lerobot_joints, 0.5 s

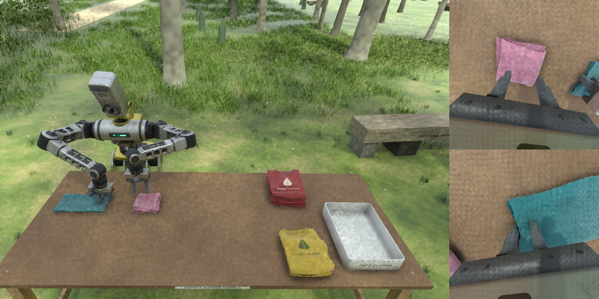R joints 110 12 -119 93 -71 70 74, 429 -32 757, 0 -7 -100, -2 -100 7, 26. L joints 108 42 -99 103 -77 92 59, 433 176 847, 0 3 -100, -1 -100 -3, 52. Torso joints 228. Base. Camera 1523 551 1803, -84 3 -54, 3 100 2
{"right_j1.pos": 110.3, "right_j2.pos": 11.6, "right_j3.pos": -118.5, "right_j4.pos": 93.3, "right_j5.pos": -71.2, "right_j6.pos": 69.9, "right_j7.pos": 73.8, "right_grip.pos": 24, "left_j1.pos": 107.8, "left_j2.pos": 42.4, "left_j3.pos": -98.8, "left_j4.pos": 103.4, "left_j5.pos": -77.4, "left_j6.pos": 92.0, "left_j7.pos": 59.2, "left_grip.pos": 48, "t1.pos": 227.6, "forward.pos": 0.0, "left.pos": 0.0, "turn_left.pos": 0.0}

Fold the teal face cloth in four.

{"right_j1.pos": 110.1, "right_j2.pos": 12.5, "right_j3.pos": -118.9, "right_j4.pos": 94.0, "right_j5.pos": -71.6, "right_j6.pos": 69.2, "right_j7.pos": 73.8, "right_grip.pos": 6, "left_j1.pos": 107.9, "left_j2.pos": 42.3, "left_j3.pos": -98.8, "left_j4.pos": 103.2, "left_j5.pos": -77.4, "left_j6.pos": 92.0, "left_j7.pos": 59.1, "left_grip.pos": 48, "t1.pos": 227.3, "forward.pos": -0.2, "left.pos": 0.0, "turn_left.pos": 0.0}
